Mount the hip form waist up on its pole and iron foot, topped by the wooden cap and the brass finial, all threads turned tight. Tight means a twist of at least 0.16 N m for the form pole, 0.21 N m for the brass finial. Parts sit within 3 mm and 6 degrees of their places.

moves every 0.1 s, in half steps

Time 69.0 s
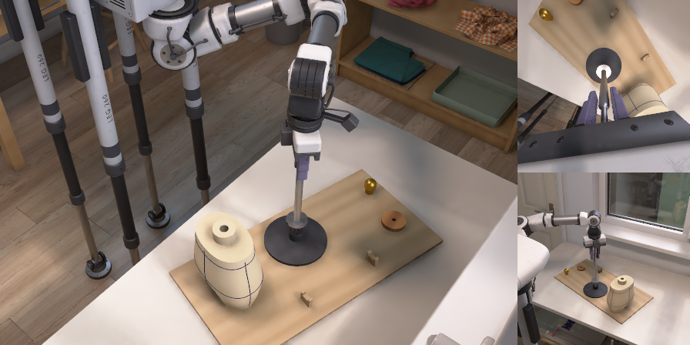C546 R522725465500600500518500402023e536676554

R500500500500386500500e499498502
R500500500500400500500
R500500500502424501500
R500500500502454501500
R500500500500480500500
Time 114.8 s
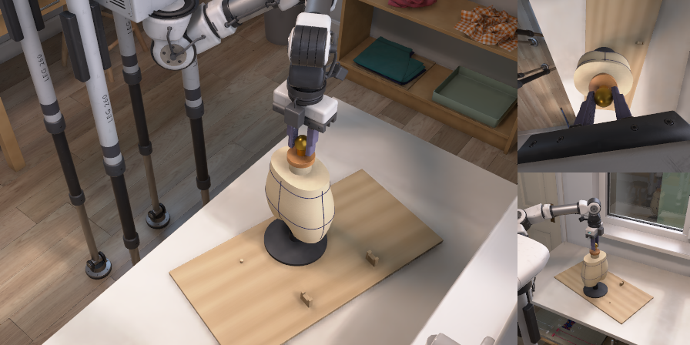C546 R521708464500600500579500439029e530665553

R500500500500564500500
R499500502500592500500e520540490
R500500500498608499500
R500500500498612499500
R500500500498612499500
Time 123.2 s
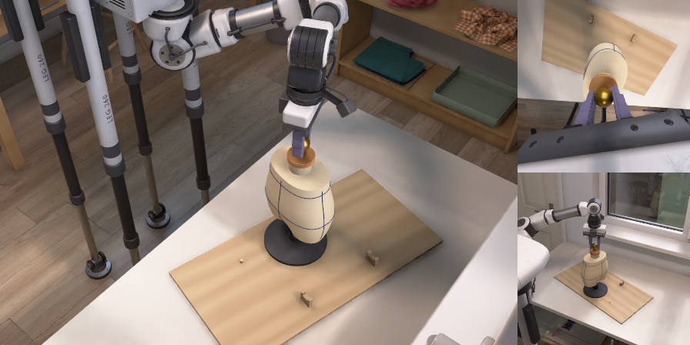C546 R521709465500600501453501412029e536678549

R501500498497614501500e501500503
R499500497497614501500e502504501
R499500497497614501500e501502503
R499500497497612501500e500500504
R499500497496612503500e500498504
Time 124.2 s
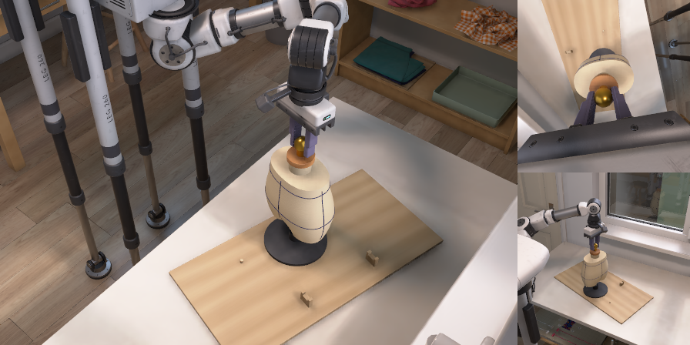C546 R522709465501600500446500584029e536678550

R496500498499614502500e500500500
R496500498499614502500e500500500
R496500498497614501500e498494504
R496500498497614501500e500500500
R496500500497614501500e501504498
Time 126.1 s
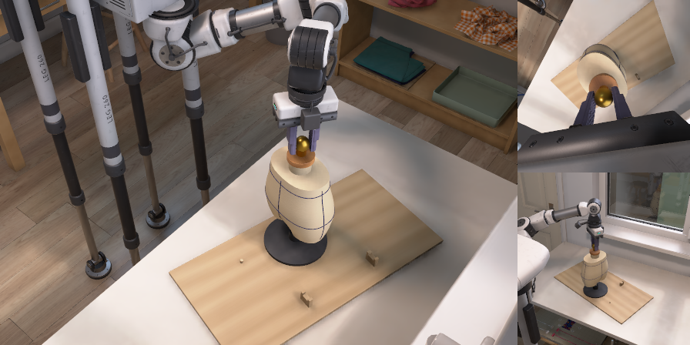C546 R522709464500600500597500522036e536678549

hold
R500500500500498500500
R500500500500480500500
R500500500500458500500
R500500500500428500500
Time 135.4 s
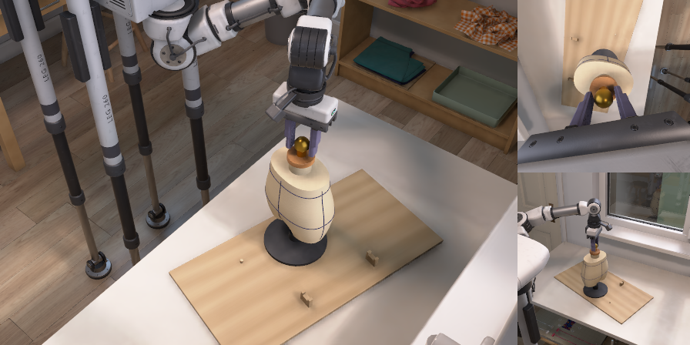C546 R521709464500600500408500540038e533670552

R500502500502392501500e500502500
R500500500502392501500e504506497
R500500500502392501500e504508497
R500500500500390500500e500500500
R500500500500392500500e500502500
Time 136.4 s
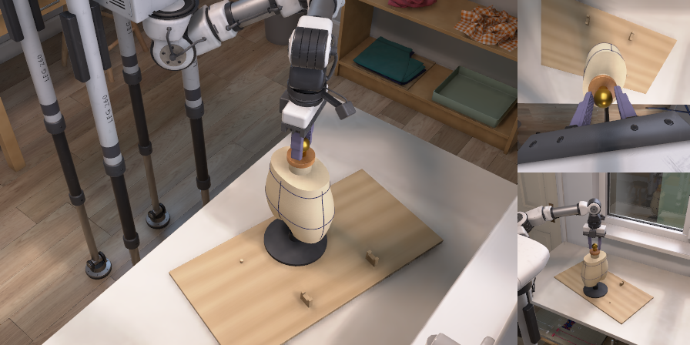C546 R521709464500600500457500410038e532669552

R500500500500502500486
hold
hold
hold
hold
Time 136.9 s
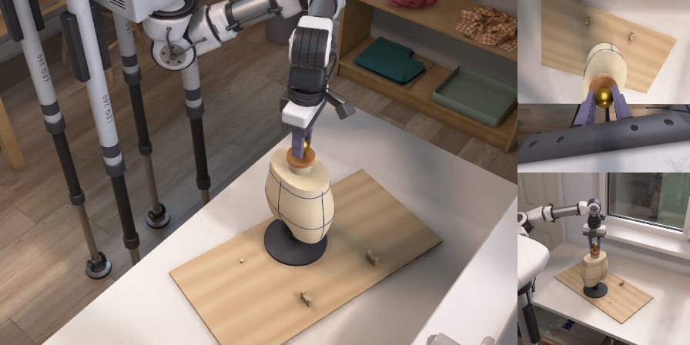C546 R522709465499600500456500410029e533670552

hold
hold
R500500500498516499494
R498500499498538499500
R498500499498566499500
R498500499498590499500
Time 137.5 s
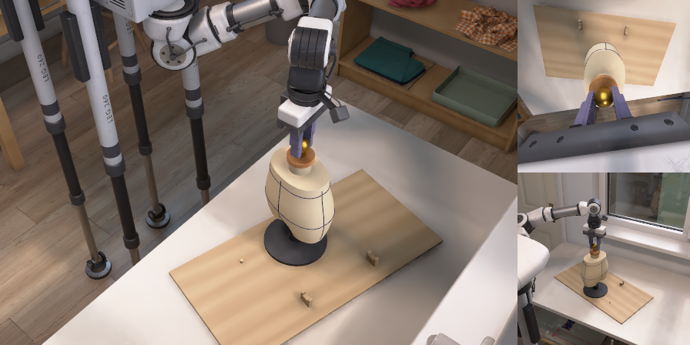C546 R522709465500600500434500425029e534672552

R498500499498602499500
R498500499497602501500
R498500499497602501500e506516496
R498500499497604501500e503508499
R498500499499604502500e501504498
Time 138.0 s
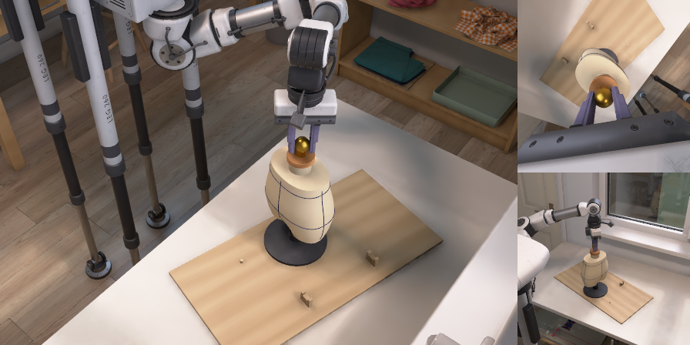C546 R522709465500600500400500509029e536678550

R498500499499604502500e500500500
R498500499499604502500
R498500499497604501500e499498502
R498500499497602501500
R498500499498602499500e498494504
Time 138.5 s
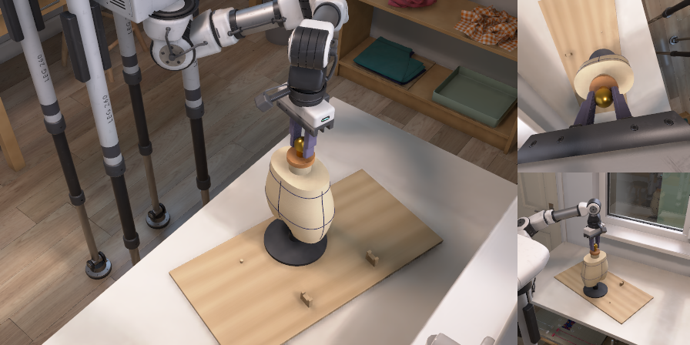C546 R522709465500600500450500586029e536679550

R498500499498604499500e499496502
R498500499498604499500e500500500
R498500499498604499500e499498502
R498500499497602501500
R498500499497592501500e498496504
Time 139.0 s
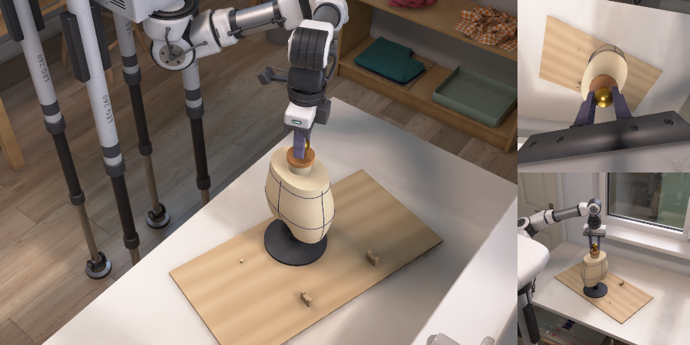C546 R522709465500600500541500591029e536679549

R498500499497580501500e497492505
R498500499497564501500
R498500499497550501500
R498500499497540501500
R498500499500532500500
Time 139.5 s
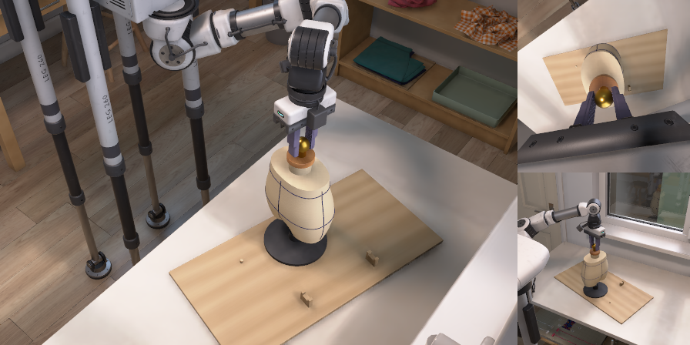C546 R522709465500600500583500556029e536680549

R498500499500520500500
hold
hold
R499500497500502500517
hold
hold
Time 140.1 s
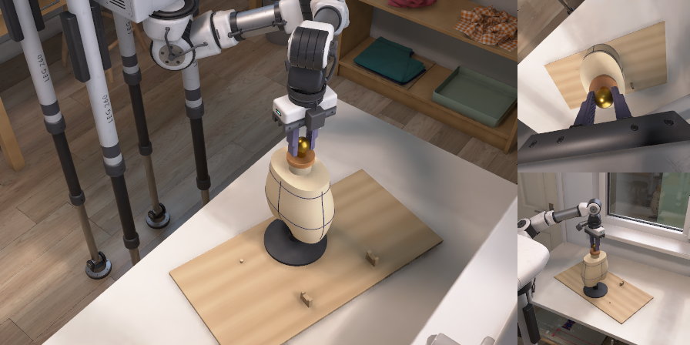C546 R522709465500600500587500549029e537680549

hold
hold
hold
hold
R502492501
R499482502500500500513
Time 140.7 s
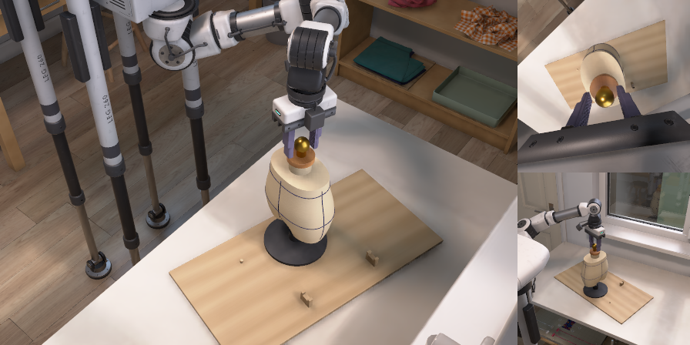C546 R521709464500600500588500548046e537680548

R496470505
R489460510500500500528
R475452521
R460452532500500500510
R446460543
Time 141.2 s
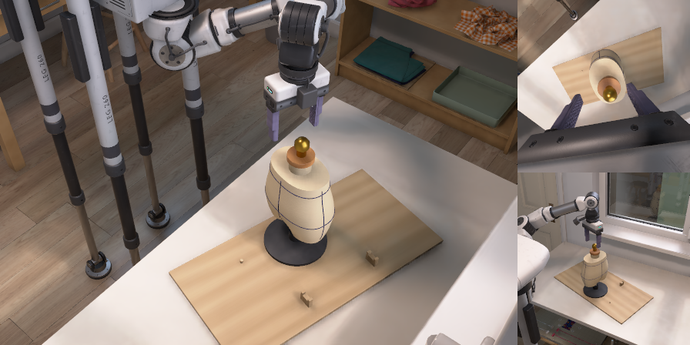C546 R516698469500600500588500548080e535675550

R438472551
R438482551e494482532
R446488545e494484531
R460494534
R475496521
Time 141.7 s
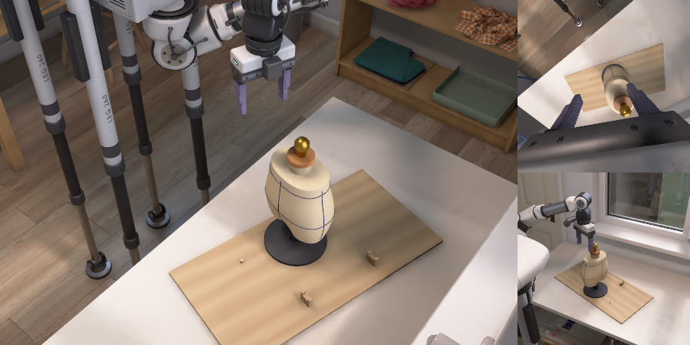C546 R502693481500600500588500548080e533671558

R489498510
hold
hold
hold
hold
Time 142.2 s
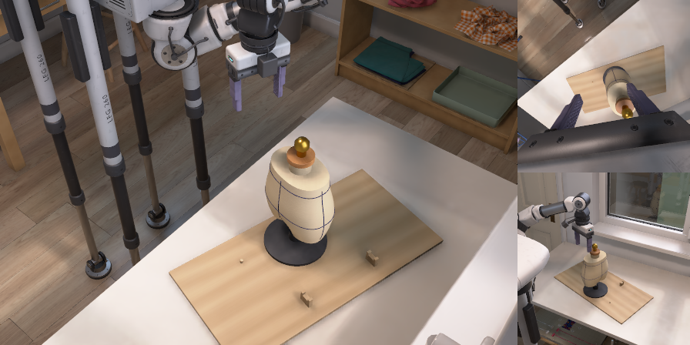C546 R500693482500600500588500548080e533670559

hold
hold
hold
hold
hold
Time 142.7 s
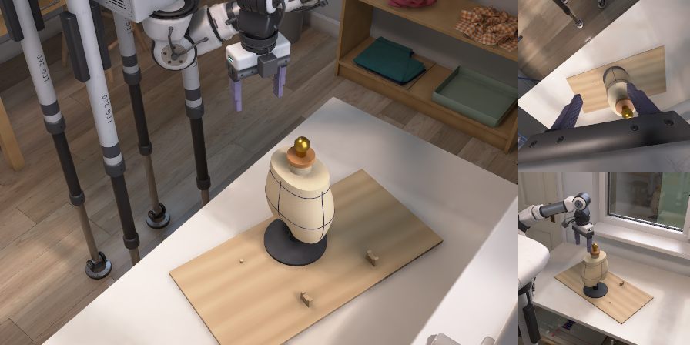C546 R500693482500600500588500548080e533670558

done
